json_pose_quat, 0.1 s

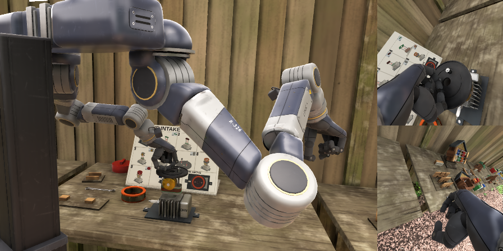R 433 -430 311, 0 0 -100, 94 -34 0, 11, tips 17 29 107, 18 66 108, 6 44 74, -10 40 66, -21 39 59. L 411 88 165, 0 0 -100, -97 23 0, 0, tips 18 -36 105, 22 -56 108, 7 -43 67, -10 -40 60, -21 -40 54. Base. Camera -352 -630 533, 77 62 -18, 63 -77 3
{"right": {"position": [0.433, -0.430, 0.311], "rotation": [0.000, 0.819, 0.574, -0.001], "gripper": 0.011, "thumb": [0.017, 0.029, 0.107], "index": [0.018, 0.066, 0.108], "middle": [0.006, 0.044, 0.074], "ring": [-0.010, 0.040, 0.066], "little": [-0.021, 0.039, 0.059]}, "left": {"position": [0.411, 0.088, 0.165], "rotation": [0.001, -0.622, 0.783, 0.002], "gripper": 0.000, "thumb": [0.018, -0.036, 0.105], "index": [0.022, -0.056, 0.108], "middle": [0.007, -0.043, 0.067], "ring": [-0.010, -0.040, 0.060], "little": [-0.021, -0.040, 0.054]}, "base": [0.000, 0.000, 0.000]}

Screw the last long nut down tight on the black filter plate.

{"right": {"thumb": [0.017, 0.028, 0.107], "index": [0.018, 0.065, 0.108]}, "left": {"position": [0.410, 0.086, 0.165], "rotation": [-0.002, -0.448, 0.894, 0.000], "thumb": [0.019, -0.046, 0.099], "index": [0.021, -0.044, 0.100], "middle": [0.007, -0.043, 0.065], "ring": [-0.010, -0.041, 0.057], "little": [-0.021, -0.040, 0.053]}}
